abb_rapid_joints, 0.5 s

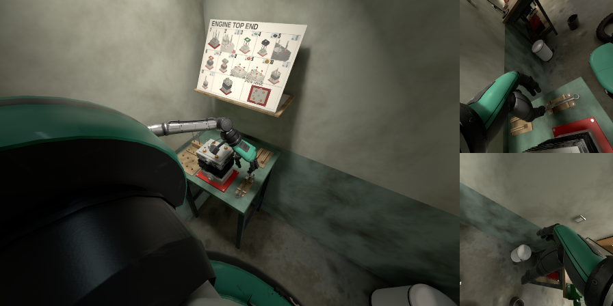R joints 25 69 24 112 74 -107 13, 378 -439 533, 0 0 -100, 100 0 0, 96, tips 15 -12 123, 21 106 124, 4 106 125, -13 107 122, -28 104 102. L joints 21 69 -38 99 97 -55 -65, 416 300 162, 9 6 -99, -29 96 3, 32, tips 15 -23 124, 24 -70 125, 6 -70 125, -10 -40 66, -22 -39 60. Torso joints 444. Base. Head 43 45. Camera 60 55 680, 52 48 -71, 68 -73 0
T_ROB_R: MoveAbsJ [24.8,68.9,23.5,111.9,74.1,-106.8,13.0], vmax, fine, tool0;
T_ROB_R: g_MoveTo 96.0;
T_ROB_R: Set_thumb [15.0,-12.1,123.1];
T_ROB_R: Set_index [21.1,105.6,124.2];
T_ROB_R: Set_middle [3.9,106.3,125.3];
T_ROB_R: Set_ring [-12.5,106.7,121.6];
T_ROB_R: Set_little [-28.1,104.4,102.2];
T_ROB_L: MoveAbsJ [21.2,68.6,-38.0,98.9,96.5,-54.9,-65.1], vmax, fine, tool0;
T_ROB_L: g_MoveTo 31.8;
T_ROB_L: Set_thumb [15.1,-23.2,124.3];
T_ROB_L: Set_index [23.6,-70.0,125.5];
T_ROB_L: Set_middle [5.9,-70.0,125.2];
T_ROB_L: Set_ring [-9.9,-40.1,65.7];
T_ROB_L: Set_little [-21.5,-39.2,59.6];
Set_torso [443.7];
Set_base [0.0,0.0,0.0];
Set_head [43.0,44.9];

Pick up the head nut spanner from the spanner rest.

T_ROB_R: Set_thumb [14.9,-12.0,123.1];
T_ROB_L: MoveAbsJ [16.2,70.2,-39.7,103.5,81.1,-38.6,-36.7], vmax, fine, tool0;
T_ROB_L: g_MoveTo 32.1;
T_ROB_L: Set_thumb [15.3,-22.8,124.3];
T_ROB_L: Set_index [23.6,-70.2,125.5];
T_ROB_L: Set_middle [5.9,-70.2,125.2];
T_ROB_L: Set_ring [-9.9,-40.2,65.6];
T_ROB_L: Set_little [-21.7,-39.3,59.7];
Set_base [0.0,-0.1,0.0];
